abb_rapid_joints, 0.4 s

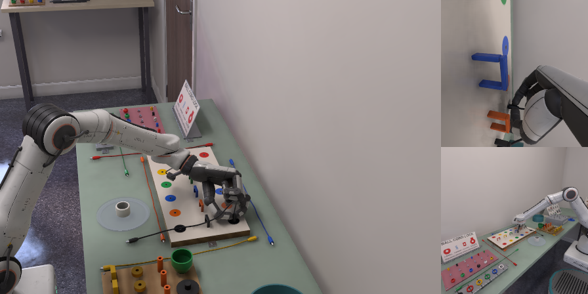R joints -34 31 96 -99 72 36, 703 139 34, 15 -80 -58, 99 13 7, 0, tips 21 53 154, 26 80 157, 9 64 89, -14 61 80, -31 59 73. Torso joints 333. Base. Camera 307 -948 1002, 25 81 -53, 96 -28 4
MoveAbsJ [-33.5,30.6,95.7,-98.9,72.4,36.0], vmax, fine, tool0;
g_MoveTo 0.0;
Set_thumb [21.1,52.6,154.2];
Set_index [26.4,79.9,157.1];
Set_middle [9.1,63.9,89.1];
Set_ring [-14.2,60.8,79.5];
Set_little [-31.3,59.0,72.5];
Set_torso [332.7];
Set_base [0.0,0.0,0.0];

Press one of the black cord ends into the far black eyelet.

MoveAbsJ [-33.6,30.6,95.8,-99.0,72.5,35.8], vmax, fine, tool0;
g_MoveTo 12.0;
Set_thumb [22.2,42.9,154.2];
Set_index [24.0,90.9,156.8];
Set_middle [9.1,62.9,96.1];
Set_ring [-14.2,60.3,84.5];
Set_little [-30.3,56.0,76.5];
Set_base [0.1,0.0,0.0];
